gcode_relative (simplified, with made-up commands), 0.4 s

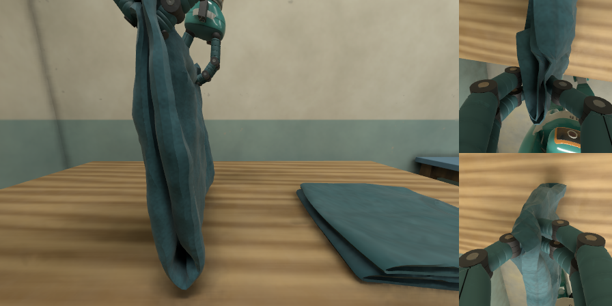R 586 -112 316, 8 20 -98, -36 -91 -22, 3, tips 0 -14 145, 12 7 146, -12 5 147. L 384 -26 319, 8 22 -97, -35 -91 -24, 3, tips 0 15 145, 12 -5 147, -12 -5 147. Base. Head -22 12. Camera 187 -35 217, 91 -37 -21, -37 -93 0

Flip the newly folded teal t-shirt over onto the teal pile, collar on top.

T1 G91 G1 X-1.5 Y-3.3 Z-17.8 A0.5 B-0.7 C0.0 S0.0
T2 G91 G1 X0.4 Y-0.2 Z-16.5 A0.8 B-0.3 C0.0 S0.0
